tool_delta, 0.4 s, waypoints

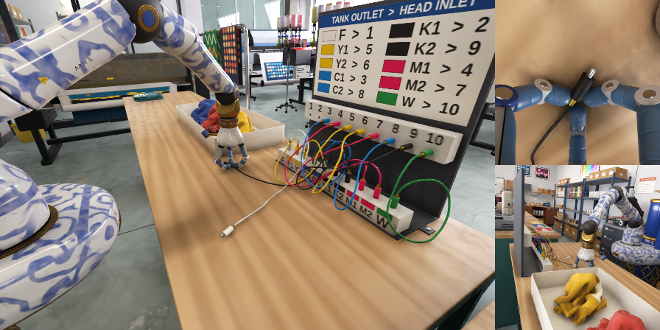R -64 371 749, 0 100 1, 76 -1 65, 13, tips 0 -17 132, 13 8 132, -10 6 132. Base. Camera 1190, -1 44 90, 100 3 0

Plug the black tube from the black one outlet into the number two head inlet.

R500500501500500500498t500499500i502500500m506497501 B500500500
